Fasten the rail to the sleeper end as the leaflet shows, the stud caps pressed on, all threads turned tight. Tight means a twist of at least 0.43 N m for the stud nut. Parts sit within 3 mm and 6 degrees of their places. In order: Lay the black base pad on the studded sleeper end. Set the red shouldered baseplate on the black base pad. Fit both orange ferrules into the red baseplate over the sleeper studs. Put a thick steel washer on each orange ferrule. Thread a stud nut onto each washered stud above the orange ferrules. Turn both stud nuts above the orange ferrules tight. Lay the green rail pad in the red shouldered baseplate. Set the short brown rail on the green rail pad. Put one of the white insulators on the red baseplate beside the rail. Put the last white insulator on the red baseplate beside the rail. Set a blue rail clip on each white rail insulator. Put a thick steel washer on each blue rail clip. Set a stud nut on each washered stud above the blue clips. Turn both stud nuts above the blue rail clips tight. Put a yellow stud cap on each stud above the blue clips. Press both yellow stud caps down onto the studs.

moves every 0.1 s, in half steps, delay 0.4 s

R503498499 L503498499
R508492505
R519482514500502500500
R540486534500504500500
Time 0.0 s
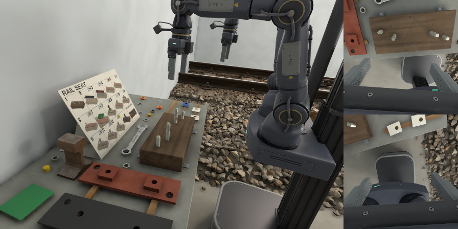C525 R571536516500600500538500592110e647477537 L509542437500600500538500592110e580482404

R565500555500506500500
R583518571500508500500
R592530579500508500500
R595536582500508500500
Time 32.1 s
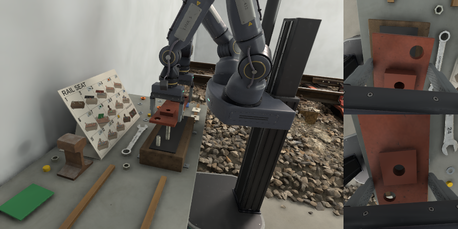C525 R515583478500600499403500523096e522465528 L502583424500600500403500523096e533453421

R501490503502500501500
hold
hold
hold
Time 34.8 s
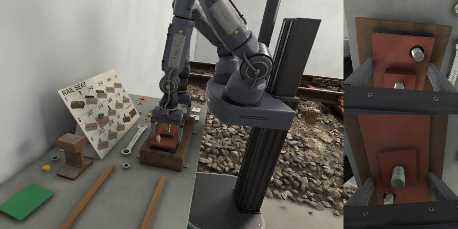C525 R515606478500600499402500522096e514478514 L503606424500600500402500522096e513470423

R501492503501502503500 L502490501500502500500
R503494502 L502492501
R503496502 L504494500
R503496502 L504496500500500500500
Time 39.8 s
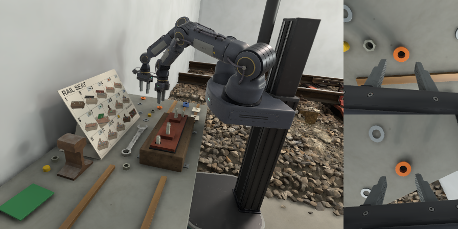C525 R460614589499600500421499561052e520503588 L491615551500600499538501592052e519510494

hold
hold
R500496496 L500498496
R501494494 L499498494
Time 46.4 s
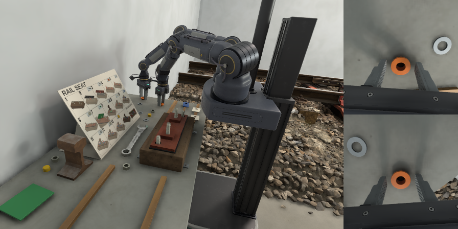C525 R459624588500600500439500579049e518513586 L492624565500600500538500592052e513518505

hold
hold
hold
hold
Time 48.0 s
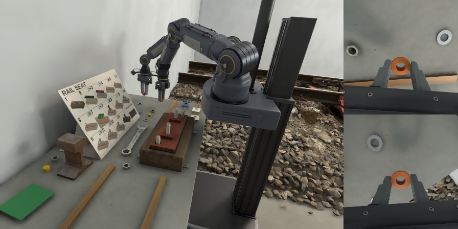C525 R463611581500600500430500571035e521499585 L492611555500600500538500592035e509499498

R564462394501448498500 L506466369e488434422
R564462394498448499500 L506468369e493440420
R564464396498448499500 L505468371e497444421
R565464395500448500500 L505468371e501448416
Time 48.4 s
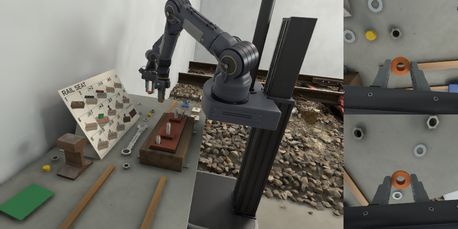C525 R476602560499600501409499542035e525485581 L492603528499600501538500592035e506481483

R565462392500448500500 L505466371
R563462395501448498500 L505468371
R562464397501448498500 L504468373
R564464394500448500500 L505468371
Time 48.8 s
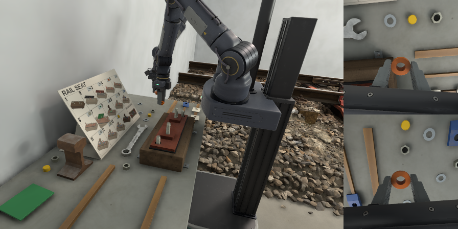C525 R489595538499600500400499504035e526476573 L493596501500600501538500592035e506468466

R567462393500448500500 L505466371
R564462396498450499500 L504466373
R563464398498450499500 L504468373
R562468400500450500500e486498447 L505468371
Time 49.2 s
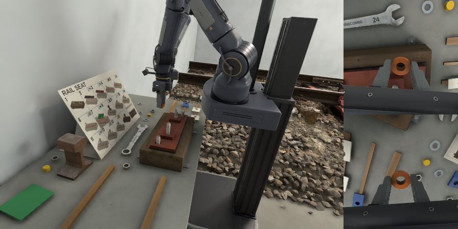C525 R502587516499600501406499466035e526469562 L494590474500600501538499592035e509459446

R555480412500456500500e482506446 L505466371
R545492427498464499500 L504468373
R530508452498476499500 L505478386
R516518477500488500500 L503492405
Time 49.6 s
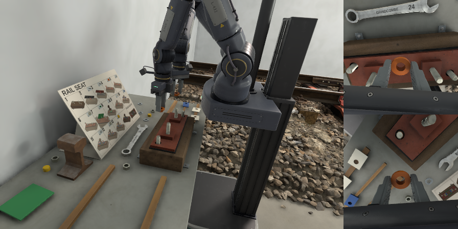C525 R515579495499600500425500434035e525466550 L495583447500600501538499592035e518453423

R507514493500496500500 L501508434
L502518466
L503514488
hold
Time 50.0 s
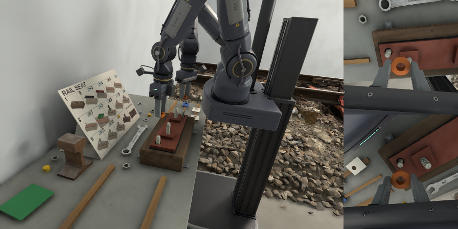C525 R522580483500600500439500421035e521469541 L495579422500600501538499592035e531451409

L502498501
hold
hold
hold
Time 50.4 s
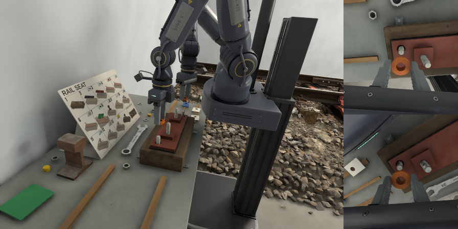C525 R522581483500600500439500421035e521469540 L496581417500600500538500592035e529452408

R502500504 L502498504
L503498507
R502500504
R501500503
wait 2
R503520502 L500520500
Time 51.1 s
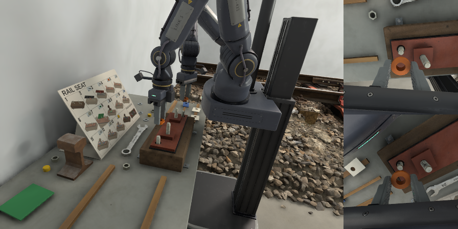C525 R522581483500600500439500421035e521469541 L496581418500600500538500592035e529452408

R503542502 L499542502
R501556503 L499556502
R501556503 L499556502
R503546502 L502546501
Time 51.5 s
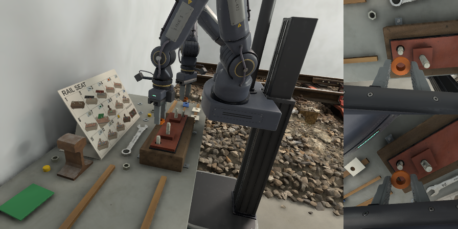C525 R522581483500600500439500421035e520470540 L495582418500600500538500592035e527453408

R503532502 L502530501
R503530502 L503526502
R502532501 L503532502
R502530501 L502532501
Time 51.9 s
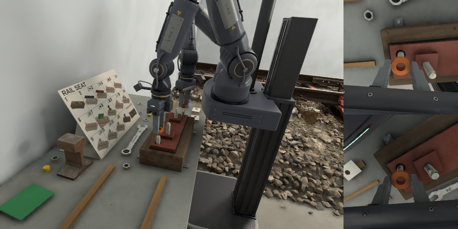C525 R522593484500600500439500421035e516476534 L495594418500600500538500592035e515460410

R502524501 L500524500
R502514501 L502512501
hold
hold
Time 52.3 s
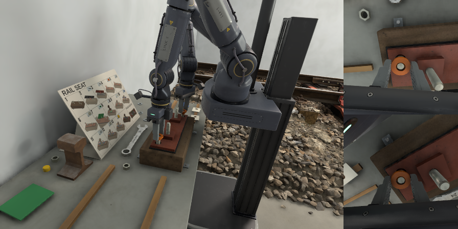C525 R522600484500600500439500421035e513480530 L495600418500600500538500592035e508465412

hold
R503500499 L502500501
R501502498498500499500
R503502499 L500500500
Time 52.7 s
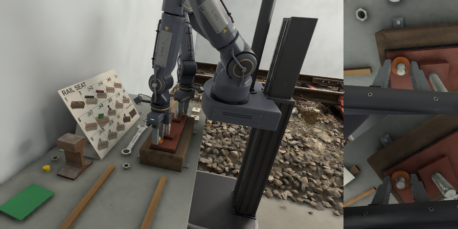C525 R522603484500600500439500421035e513481529 L495603418500600500538500592035e506467413

L500500500
R504500500 L503502499
R505500503
R505502503 L504498500
R504502505 L504498500
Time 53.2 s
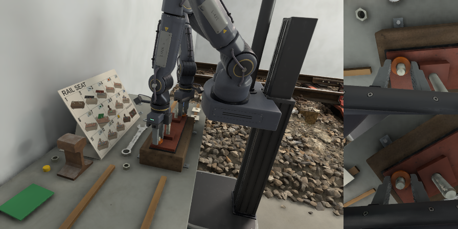C525 R522603484500600500439500421035e513481529 L495603418500600500538500592035e506467413

R502502504 L505500503
R500502504 L504502505
R499502502 L501500506
L500500504
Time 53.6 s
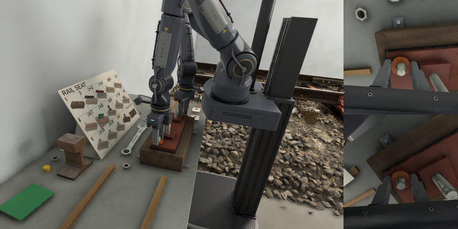C525 R522603484500600499439499421035e513481529 L495603418500600500538500592035e505467413

R501500498 L499500502
hold
R503502499 L500500500
R503502502 L503500499
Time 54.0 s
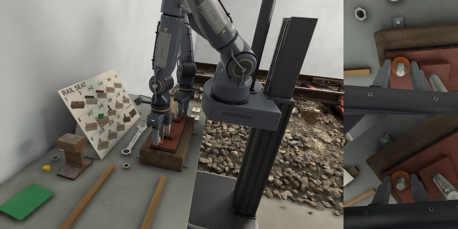C525 R522604484500600499439500421035e512482529 L495604418500600500538500592035e504467414

hold
hold
hold
R503502502 L503502502
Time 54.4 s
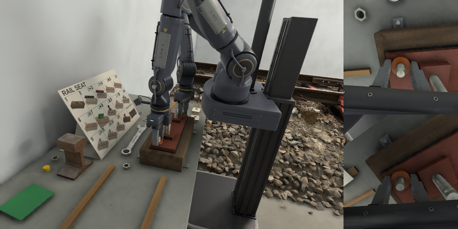C525 R522604484500600500439500421035e512482529 L495604418500600500538500592035e504468414

R503504502502500501500
L502502501
hold
hold
L502498501
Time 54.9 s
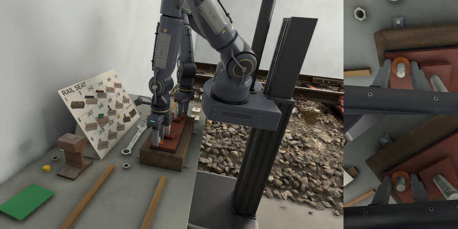C525 R522605484500600500439500421035e512482528 L495605418500600500538500592035e504468414

hold
hold
hold
R502502501500500500510 L502498501500500500510
R502502501500500500508 L502498501500500500508
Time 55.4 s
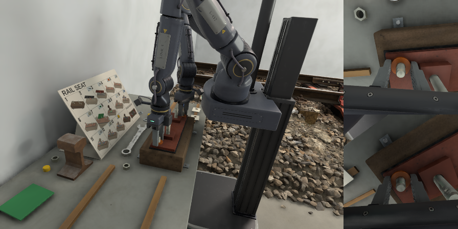C525 R522605484500600500439500421035e512482528 L495605418500600500538500592035e504468414

hold
hold
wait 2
R502492501 L502492501
R502472501 L502474501
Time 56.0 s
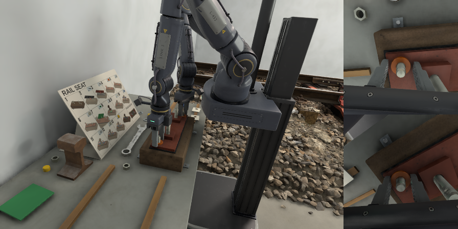C525 R522605484500600500439500421045e512482528 L495605418500600500538500592045e504468414

R503454502500500500505 L503458502499500502505
R503450502 L503452502
R501454506500502500500 L500454507500502500500
R499456516500512500500 L494462513500506500500
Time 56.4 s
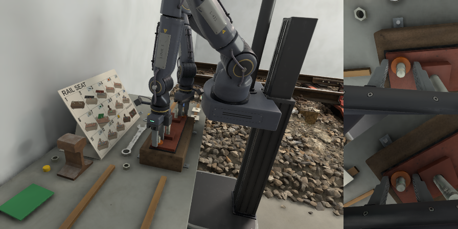C525 R522604484500600500439500421043e513481529 L495604418500600500538500592043e506466413

R499464535500526500500 L485476531500514500500
R497480557500542500500 L472490556500526500500
R497492569500550500500 L460504579500538500500
R497502562500546500500 L451516594500546500500
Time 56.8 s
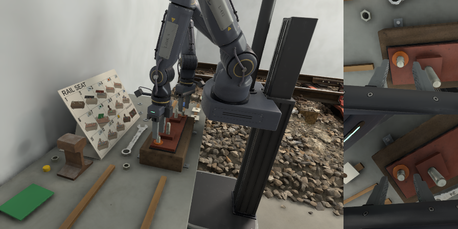C525 R522593484500600500438500422048e517474535 L495594419499600500539500592048e515459411

R498506548500538500500 L443524606500550500500
R499506539500530500500 L440528611500552500500
R495506542502528501500 L443528611500552500500
R488512561502534501500 L444528609500552500500
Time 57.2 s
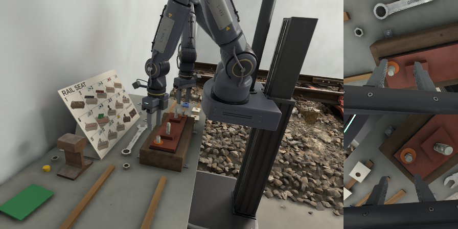C525 R521590496500600500417500444048e522468544 L488593431500600500558500582048e509462418

R473518582500536500500 L450528610499542502500
R450524599500528500500 L459530616501526503500
R428526604500510500500 L474532618502500501500
R413524594500484500500 L494534616502470501500
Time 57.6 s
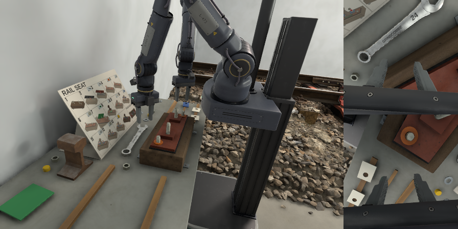C525 R520591505500600501406500465048e524467548 L475599454500600500584500554048e497472429

R401524587500466500500 L512534613502444501500
R396524584502458501500 L524532605500430500500
R394524583501456503500e493568568 L528530591500426500500
R397522579501456503500 L526524572501436503500e516522576
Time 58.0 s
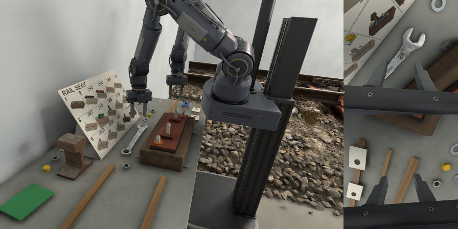C525 R508597526501600500402501479048e525473565 L467606479500600500590500544048e490482447

R395522581500456500500 L520520555502450501500e515520556
R397524579500456500500 L514516535500466500500e509518539
R399528576502458501500 L508510521500480500500e506512525
R416538563501464503500 L505504508502492501500
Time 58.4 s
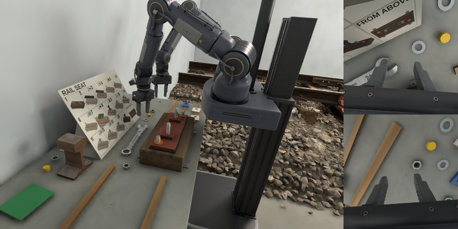C525 R485602544500600500413500451048e523486580 L472613500500600500558500582048e493487468

R438542544501474503500 L502500501502498501500
R463542526501484503500
R484530507502492501500
R497514498 L502498497
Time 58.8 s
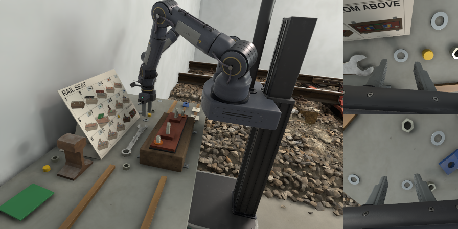C525 R464608560501600500431501427048e520503585 L474616507500600499539501592048e495489474

hold
hold
R501498498
hold
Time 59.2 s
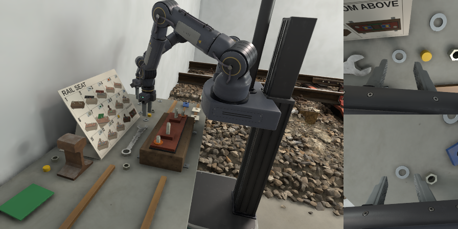C525 R457616566501600500439501421048e517511584 L474616507499600500538500592048e495489474

hold
R500498496 L500500496
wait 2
R502498497
hold
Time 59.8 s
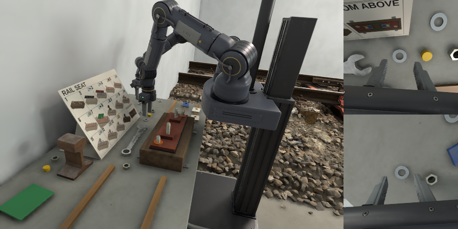C525 R457616565500600500439501421048e517511584 L474616507500600500538500592048e495489474

hold
R500510500 L501510498
R500524500499500502500 L498524499
R500534500 L497534498
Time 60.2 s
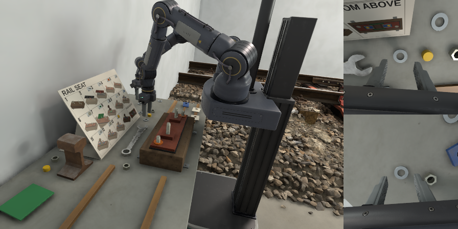C525 R457616565500600500439501421048e517511584 L474616507500600500538500592048e495489474

R499536502 L496536500
R500532500 L498532499
R500522500 L500520500
R501510498 L501510498
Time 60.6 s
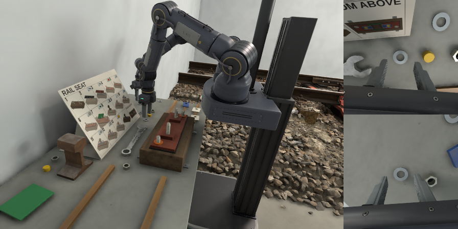C525 R457620565500600500439500421048e517514584 L474620507500600500538500592048e494493475

hold
hold
R501498498500500500460 L501500498500500500460
R501498498500500500460 L501500498500500500460
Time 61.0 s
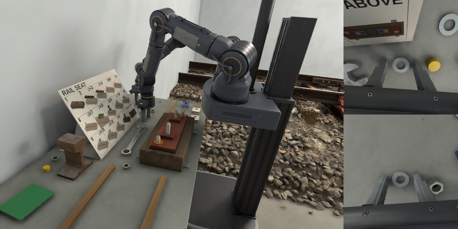C525 R456626565500600500439500421048e516518583 L473626507500600500538500592048e493497476

R501498498500500500460 L501500498500500500460
L501500498500500500460
R501498498500500500462 L503500499500500500469
hold
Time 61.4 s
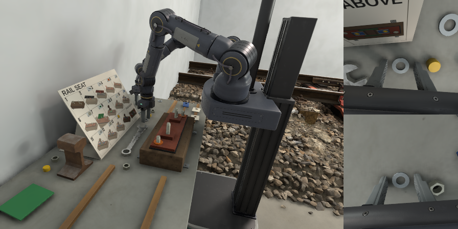C525 R456626565500600500439500421048e516518583 L473626507500600500538500592045e492497476

hold
hold
hold
hold
R503484499 L501486498
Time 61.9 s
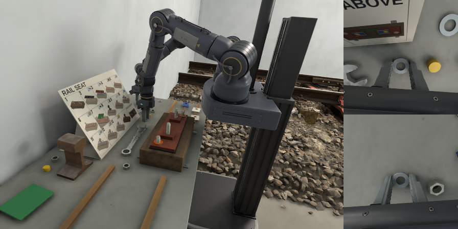C525 R456626565500600500439500421030e515518583 L473626507500600500538500592030e492497476

R504468498 L502470497
R507454493 L503454492
R513450482 L507448481
R532442461 L512440454
R552438436 L519434424
R568440417e514430490 L526436398
R575448405 L529442381
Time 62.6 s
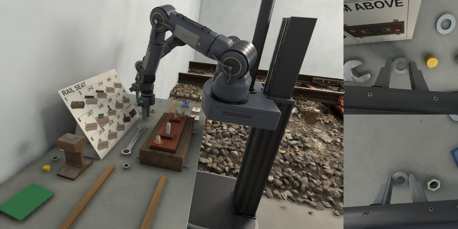C525 R457619564500600500439500421030e517511584 L473619506500600500538500592030e494490473

R580454401 L532448376
R580456401 L531450378
R580454401 L531450378
R581454400 L532448376
